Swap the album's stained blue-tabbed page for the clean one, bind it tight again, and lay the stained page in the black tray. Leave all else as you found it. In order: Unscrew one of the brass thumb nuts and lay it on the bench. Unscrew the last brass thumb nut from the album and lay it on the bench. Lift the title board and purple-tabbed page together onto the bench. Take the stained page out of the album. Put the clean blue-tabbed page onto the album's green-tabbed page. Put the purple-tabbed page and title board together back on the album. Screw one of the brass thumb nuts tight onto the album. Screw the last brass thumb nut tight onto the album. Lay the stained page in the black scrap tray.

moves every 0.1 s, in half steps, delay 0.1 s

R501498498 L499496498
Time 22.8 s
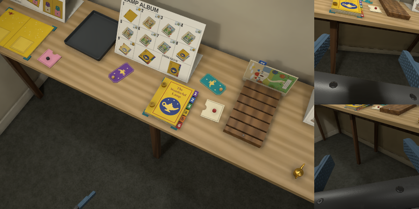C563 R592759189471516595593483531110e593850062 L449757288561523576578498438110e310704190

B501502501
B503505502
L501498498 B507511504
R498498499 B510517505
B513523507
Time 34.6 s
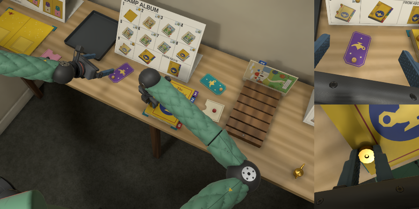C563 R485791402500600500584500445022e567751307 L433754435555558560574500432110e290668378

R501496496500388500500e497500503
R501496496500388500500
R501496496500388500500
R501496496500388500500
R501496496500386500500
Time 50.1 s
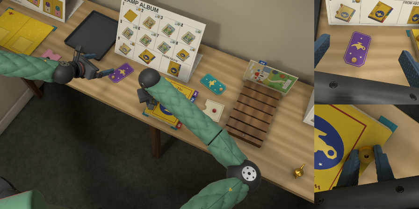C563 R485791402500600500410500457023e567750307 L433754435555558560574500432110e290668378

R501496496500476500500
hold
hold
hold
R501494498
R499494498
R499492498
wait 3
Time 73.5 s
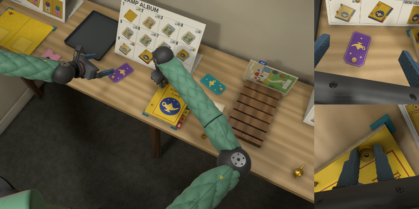C563 R499790428500600500562500579023e559745317 L433754435555558560574500432110e290668380

R501496498500382500500
R501496498500382500500
R501496498500382500500
R501496498500384500500
R501496498500384500500
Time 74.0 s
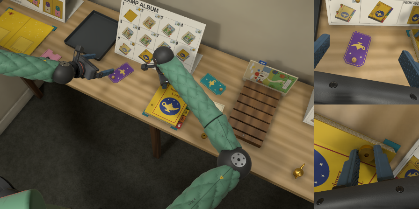C563 R499790428500600500463500593023e559745317 L433754435555558560574500432110e290668380

R501496498500382500500
R501496498500382500500
R501496498500382500500
R501496498500384500500
R501496498500386500500
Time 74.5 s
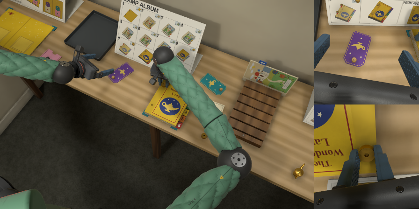C563 R499790428500600500401500514023e559745317 L433754435555558560574500432110e290668380

R501496498500418500500
R501496498500460500514
R501496498500490500510
hold
hold
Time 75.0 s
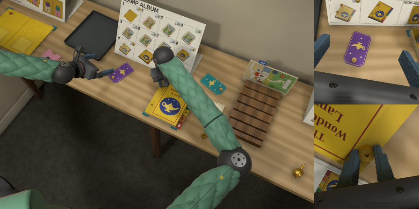C563 R499790428500600500406500466033e559745317 L433754435555558560574500432110e290668380

R501496496500502500500
R501496496500532500500
R501498498500576500500e493502510
R499498498500606500500
R501498498500614500500
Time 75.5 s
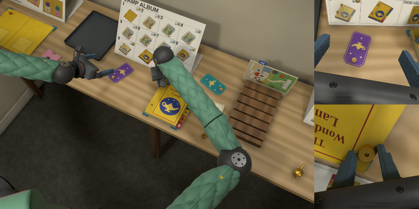C563 R499790428500600500400500500033e559744317 L433754435555558560574500432110e290668380

R501498496500614500500
R501498496500614500500
R501496498500614500500
R501496498500612500500
R501498498502614501500
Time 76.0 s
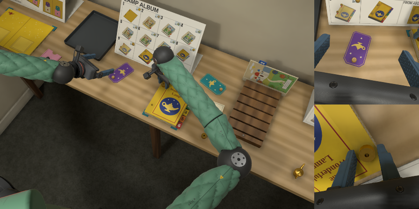C563 R499790428500600499447501585033e559745317 L433754435555558560574500432110e290668379

R501498498502614501500
R501496496500612500500
R499496496500614500500e493498509
R499496498500612500500
R501496498500612500500
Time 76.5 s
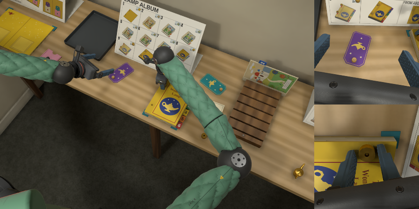C563 R499790428500600500545500589033e559744317 L433754435555558560574500432110e290668379

R501498498500612500500
R501498498500614500500
R501498498500612500500
R501498496500612500500
R501496496500612500500
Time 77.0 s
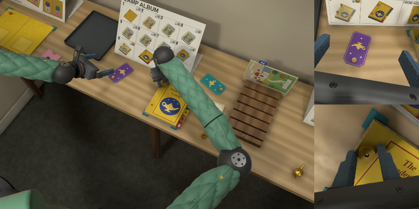C563 R499791428500600500599501510033e559745317 L433754435555558560574500432110e290668379

R501496498500612500500
R501496498500612500500
R501498498500612500500
R501496498500614500500
R501498498498614499500
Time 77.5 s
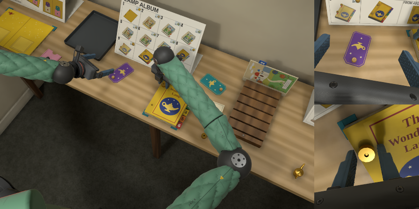C563 R499791428499600500561500421033e560746317 L433754435555558560574500432110e290668379

R501498496498612499500
R499498496500612500500
R501496498500598500500
R501496498500554500500
hold
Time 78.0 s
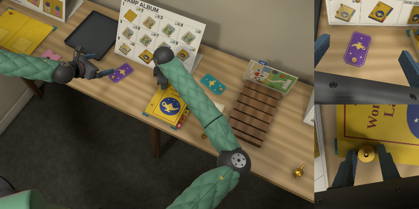C563 R499790428500600500474500403033e559747317 L433754435555558560574500432110e290668379

R501498498500502500500
hold
hold
hold
R499496496500500500467
hold
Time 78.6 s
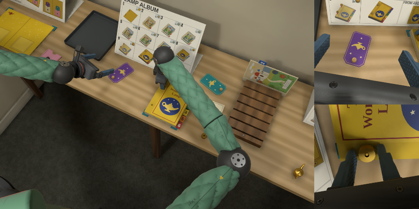C563 R499790428500600499472499404033e559747317 L433754435555558560574500432110e290668379

hold
R501498498
R501498498500496500500
R501498498500464500500
R501498498500420500500
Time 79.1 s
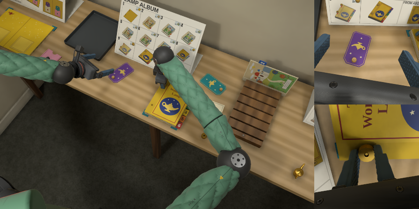C563 R499790428500600499480499402024e559747317 L433754435555558560574500432110e290668379

R501498498502394501500
R501498498502388501500
R501498498500386500500
R501498498502386501500
R501498498502390501500e497498503
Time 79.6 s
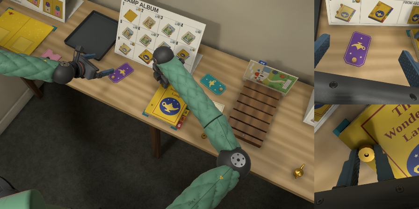C563 R499790428500600500570500429024e559746317 L433754435555558560574500432110e290668380

R501498498500386500500
R501498498500386500500
R501498498499388502500
R501498498499388502500
R501498498502386501500
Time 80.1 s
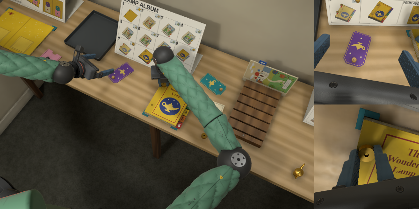C563 R499790428500600499597500523024e559745317 L433754435555558560574500432110e290668379

R499498498501388502500
R499498498499388502500
R499498498500388500500
R499498496499388502500
R499498496499386502500
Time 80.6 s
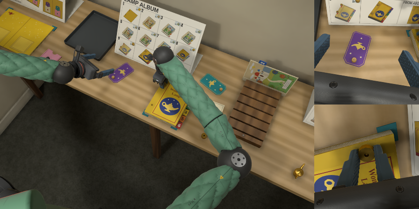C563 R499790428500600500532500595024e559745317 L433754435555558560574500432110e290668379

R499498496500388500500
R499498496500386500500
R499498496500388500500
R499498496499388502500
R499496496499386502500
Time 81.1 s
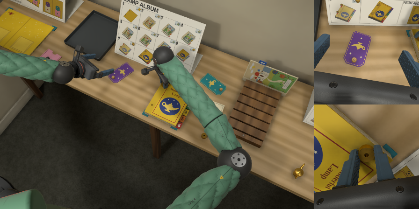C563 R499790428500600500437500578024e559745317 L433754435555558560574500432110e290668379

R499496496500388500500
R499496496500388500500
R499496496500388500500e494500507
R499496496500386500500
R500496494500406500500
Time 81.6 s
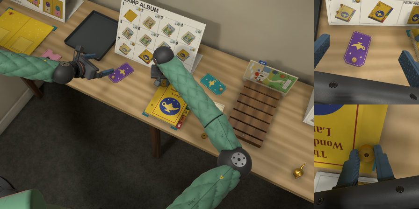C563 R499790428500600500401500489024e560744317 L433754435555558560574500432110e290668379

R500496494500450500500
R499498496500484500515
R499498496500498500509
hold
hold
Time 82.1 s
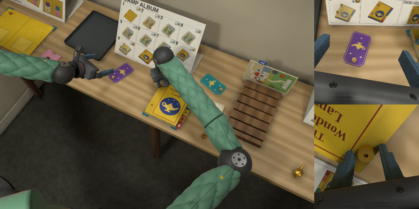C563 R499790428500600500406500467033e560744317 L433754435555558560574500432110e290668379

hold
hold
R501496496500520500500
R501496496500562500500
R501496498500596500500
R501498498500612500500
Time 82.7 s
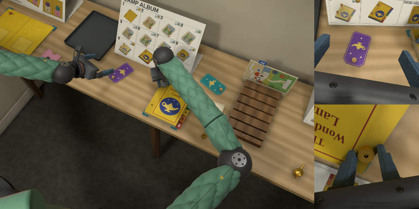C563 R499790428500600500400500495033e560744317 L433754435555558560574500432110e290668379

R501498498500612500500
R501496498500614500500
R501496498500614500500
R501496496500612500500
R501496496500614500500e496500507
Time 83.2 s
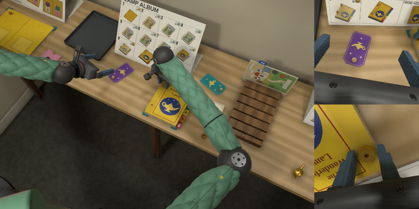C563 R499790428500600499443500582033e559745317 L433754435555558560574500432110e290668379

R501496498500612500500
R499496498500610500500
R499500498500610500500
R501498498500612500500
R501498496501612498500
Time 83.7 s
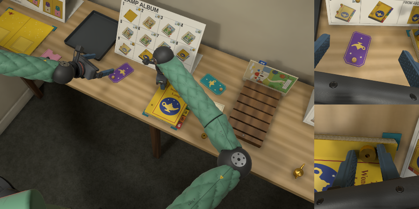C563 R499790428500600499538501592033e559745317 L433754435555558560574500432110e290668379

R501496496501614498500
R501496498500612500500
R501496498502612501500
R501498498500612500500
R501496498500612500500
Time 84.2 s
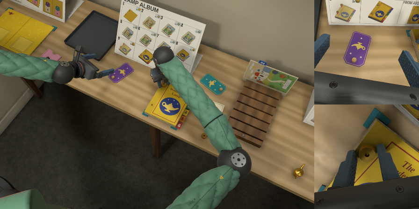C563 R499790428500600500599500516033e560745317 L433754435555558560574500432110e290668379

R501496498500612500500
R501496496501612498500
R501498496500612500500
R499498498500610500500
R501498498500612500500e494502507
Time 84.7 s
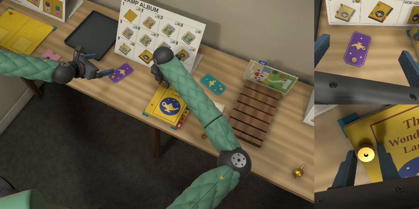C563 R499790428500600500567500425033e560746317 L433754435555558560574500432110e290668379

R501498498500614500500
R501496498500614500500
R499496498500606500467
R501496498500566500500
R501498496500526500500
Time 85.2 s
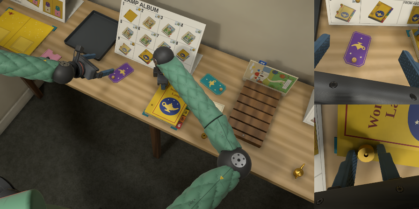C563 R499791428500600500476500403033e560746317 L433754435555558560574500432110e290668379

hold
hold
hold
R499496496500490500500
R499496496500454500500
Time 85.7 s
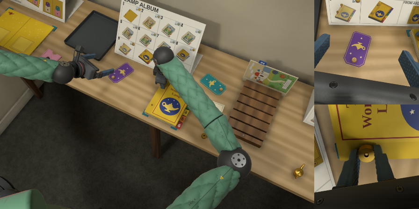C563 R499791428500600500473500404023e560746317 L433754435555558560574500432110e290668379

R499496496500414500500
R499496496500392500500
R499496496500382500500
R499496496500386500500
R499496496500384500500
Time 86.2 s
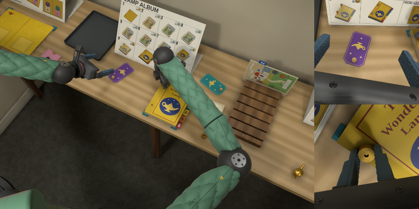C563 R499790428500600500557500418023e560746317 L433754435555558560574500432110e290668379

R499496496500382500500
R499496496500384500500
R499496498500384500500
R499496498500386500500
R499496498500384500500
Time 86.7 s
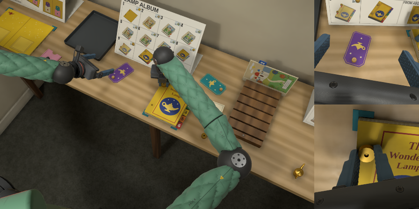C563 R499790428500600500600500506023e559745317 L433754435555558560574500432110e290668379

R499496496500386500500
R499496496500386500500
R499496496500386500500
R499496496500382500500
R499496496500384500500e493498509
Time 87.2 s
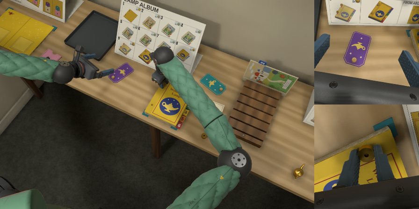C563 R499790428500600500548500588023e560745317 L433754435555558560574500432110e290668379

R499496496500386500500
R499496496500386500500
R499496496500386500500
R499496496500384500500
R499496496500384500500
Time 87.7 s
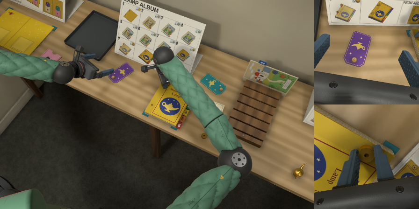C563 R499790428500600500452500588023e560744317 L433754435555558560574500432110e290668379

R499496496500384500500
R499496496500384500500
R499496496498384499500
R500496494498384499500
R500496494500386500500
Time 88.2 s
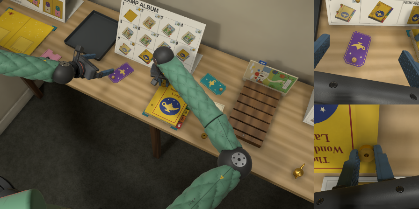C563 R499790428500600500400500506023e560744317 L433754435555558560574500432110e290668379

R499496496500412500500
R499496498500456500500
R499496498
hold
hold
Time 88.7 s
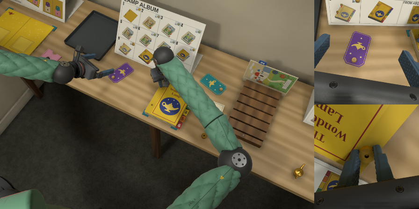C563 R499790428500600500406500467022e560744317 L433754435555558560574500432110e290668379

hold
R499496498500500500515
R499496498500500500511
hold
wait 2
R503498497500528500500
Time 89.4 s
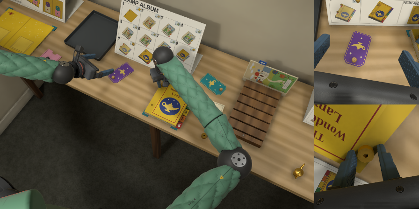C563 R499790428500600500406500467033e560744317 L433754435555558560574500432110e290668379

R501498496500572500500
R501496496500602500500
R501496498500610500500
R501496498500614500500e493502509
R501498498500612500500
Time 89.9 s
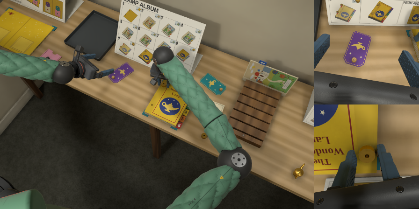C563 R499790428500600500412500548033e559744317 L433754435555558560574500432110e290668379

R501496498500612500500
R501498496500612500500
R501496498500614500500
R501498498500612500500
R499498498502612501500
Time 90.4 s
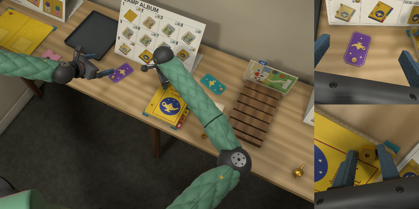C563 R499790428500600499494501600033e559745317 L433754435555558560574500432110e290668379

R501496496502612501500
R501496496500612500500
R501496498500610500500
R499496498500614500500e493498509
R501496498500612500500
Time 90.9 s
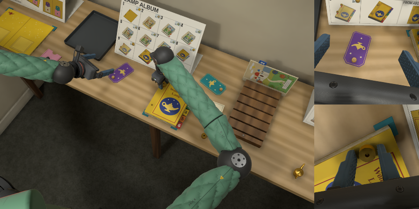C563 R499790428500600500581500559033e560745317 L433754435555558560574500432110e290668379

R501496498500614500500
R501498498500614500500
R501498496500614500500
R501498496500612500500
R501496498500614500500
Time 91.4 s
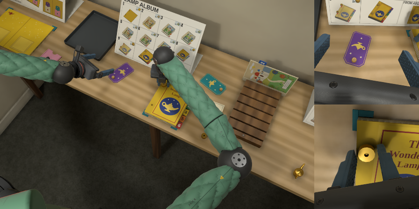C563 R499790428499600500593500463033e560745317 L433754435555558560574500432110e290668379

R501496498500614500500
R501496498500614500500
R501496496498612499500
R501496498498612499500
R499498498500612500500
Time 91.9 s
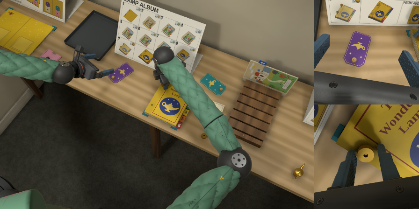C563 R499790428500600499518499402033e559746317 L433754435555558560574500432110e290668379

R499498498501600498467
R501496496500558500500
R501496498500520500500
hold
R499496496500486500500
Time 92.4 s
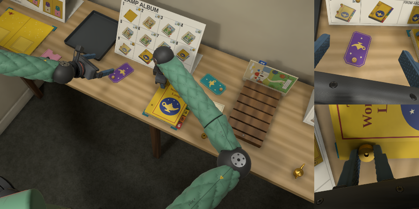C563 R499790428500600500472500404022e559746317 L433754435555558560574500432110e290668379

R501496496500446500500
R501496496500408500500
R501496496500388500500
R501496496500384500500
R501496496500386500500
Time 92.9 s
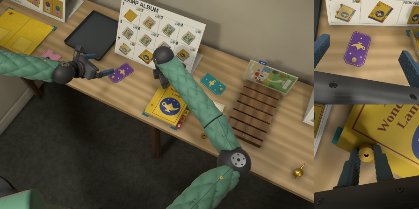C563 R499790428500600500544500410022e559746317 L433754435555558560574500432110e290668379

R501496496500386500500
R501496498500388500500
R501496498499388502500
R499496498499386502500
R499496498500388500500
